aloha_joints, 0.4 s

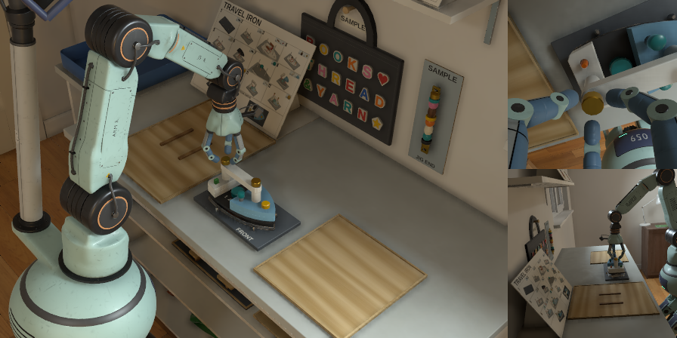R joints -5 2 120 -1 48 148, 360 32 146, 0 0 -100, -78 -62 0, 33, tips 0 -25 146, 21 12 147, -21 12 147. Torso joints 245. Base. Camera -560 -1107 1261, 52 58 -62, 75 -66 0
[-0.091, 0.033, 2.102, -0.024, 0.845, 2.576, 0.23, 0.000, -0.025, 0.146, 0.021, 0.012, 0.147, -0.021, 0.012, 0.147, 0.245, 0.000, 0.000, 0.000]

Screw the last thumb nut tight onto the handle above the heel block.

[-0.091, 0.044, 2.110, -0.025, 0.825, 2.365, 0.09, 0.000, -0.018, 0.144, 0.014, 0.008, 0.144, -0.014, 0.008, 0.144, 0.245, 0.000, 0.000, 0.000]
